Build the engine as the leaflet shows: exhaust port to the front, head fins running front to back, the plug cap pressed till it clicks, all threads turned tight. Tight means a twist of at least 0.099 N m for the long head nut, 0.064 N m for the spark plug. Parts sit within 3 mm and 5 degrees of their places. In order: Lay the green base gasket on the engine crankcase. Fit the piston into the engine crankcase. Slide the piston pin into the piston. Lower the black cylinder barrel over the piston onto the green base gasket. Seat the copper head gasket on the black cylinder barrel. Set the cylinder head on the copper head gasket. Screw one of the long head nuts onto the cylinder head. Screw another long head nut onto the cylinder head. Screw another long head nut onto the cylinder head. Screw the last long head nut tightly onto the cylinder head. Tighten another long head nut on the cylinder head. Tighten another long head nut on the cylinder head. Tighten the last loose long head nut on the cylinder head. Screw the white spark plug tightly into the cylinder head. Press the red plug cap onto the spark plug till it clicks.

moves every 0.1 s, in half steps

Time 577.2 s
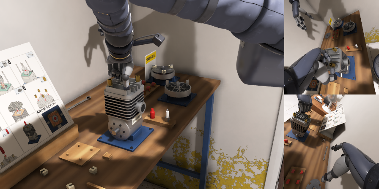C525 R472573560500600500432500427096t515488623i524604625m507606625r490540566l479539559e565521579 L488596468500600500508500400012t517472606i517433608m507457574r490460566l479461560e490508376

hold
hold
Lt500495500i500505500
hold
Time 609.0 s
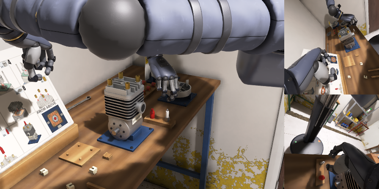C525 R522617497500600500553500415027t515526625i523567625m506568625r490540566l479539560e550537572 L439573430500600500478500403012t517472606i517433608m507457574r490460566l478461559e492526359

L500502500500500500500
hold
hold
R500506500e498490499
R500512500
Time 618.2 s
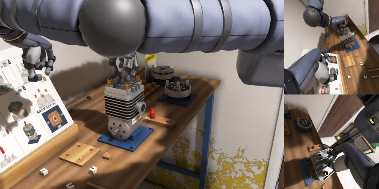C525 R486591479501600502599499515009t515536624i524560625m506558625r490543556l478542551e515533524 L440573430500600500478500403012t517472606i517433608m507457574r490460566l478461559e492526359

R500504500500580500500m500495498
R499504502500608500500
R501504502498616499500e536510588
R502504501498616499500
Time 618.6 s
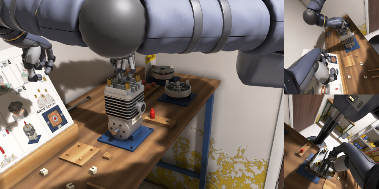C525 R485591479502600501586499448008t514536624i524560625m506558625r490543556l478542551e520538538 L439573430500600500478500403012t517472606i517433608m507457574r490460566l478461559e492525359

R502506501498616499500e557492598
R502504501498616499500t503513496i498493497
R502504501500616500500
R502504499500606500500e559470567
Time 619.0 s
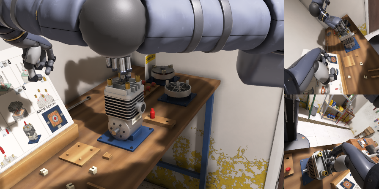C525 R486592479502600500517500401008t514535624i523560625m506557625r490543556l478542551e533536557 L440573430500600500478500403012t517472606i517433608m507457574r490460566l478461559e492526359

R501504498498592501500
R501504498498582501500e533448530
R501504498498574501500
R501504498500566500500
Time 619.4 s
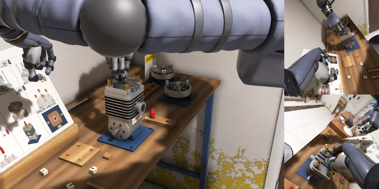C525 R486592479500600498456499410008t514535624i523560625m506557625r490543556l478542551e540527565 L440573430500600500478500403012t517472606i517433608m507457574r490460566l478461559e492526359

R501504496500562500500e506474502
R501506496500562500500e503514505
R501506498500568500500
R501504498500574500500
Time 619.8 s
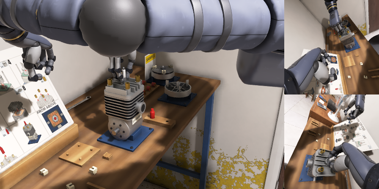C525 R486592479500600498420499440008t514535624i523560624m506557625r490543556l478542551e541526565 L440573430500600500478500403012t517472606i517433608m507457574r490460566l478461559e492525359

R501504496502578501500t505514495i499493498
R499506496502592501500
R499506498500608500500e438514436
R499504496500616500500
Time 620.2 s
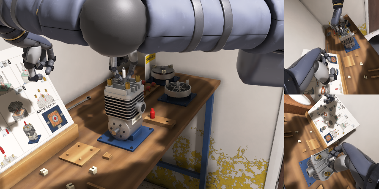C525 R486592479499600498400499504008t514535624i524560625m506557625r490543556l478542551e532530557 L440573430500600500478500403012t517472606i517433608m507457574r490460566l478461559e492526359

R497504495502616501500e429514402
R497506495502616499500e435478394 Le499490502
R499506496502616499500e446446390
R499504498504616499500e461434392
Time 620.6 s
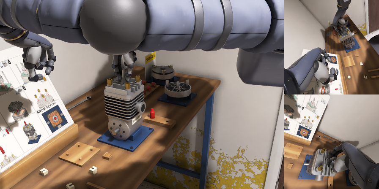C525 R486592479498600499438499578008t514536624i524560625m506558625r490543556l478542551e519527536 L440573430500600500477500403012t517472606i517433608m507457574r490460566l478461559e492525359

R497504497502608499500e475436406
R497504497502570499500e488460443
R498504499
Rt505512496i499492497
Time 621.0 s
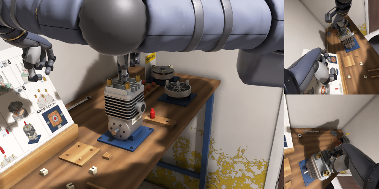C525 R486592479498600502485498599008t514536624i524561625m506558625r490543556l478542551e516519523 L440573430500600500478500403012t517472606i517433608m507457574r490460566l478461559e492525359

R498504499500500500500
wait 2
Rt503509497i498494498m500497499
Rt501503499i499498499m500499499
Rt500499500i500501500m500501500
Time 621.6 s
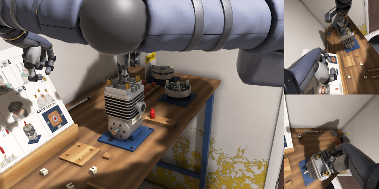C525 R486592479498600501485498599010t515535624i524561625m506558625r490543556l478542551e516519523 L440573430500600500478500403012t517472606i517433608m507457574r490460566l478461559e492525359

Rt500498500i501502500m500502500
Rt500497500i500503500m500503500
Rt500496500i500504500m500505500
Ri500503500
Ri500499500m500503500
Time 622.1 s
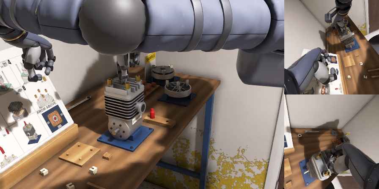C525 R486592478498600501485498599018t514531624i524565625m506563625r490543556l478542551e516520523 L439573430500600500478500403012t517472606i517433608m507457574r490460566l478461559e492525359

R499502502500492500500i500498500
R501502502500452500500t501498500i500499500m500502500r500499502l500499501e511476522
R501502502499410498500i500501501r500498506l501498505
R501500502499390498500m500501501r500498504l500499504e532462567
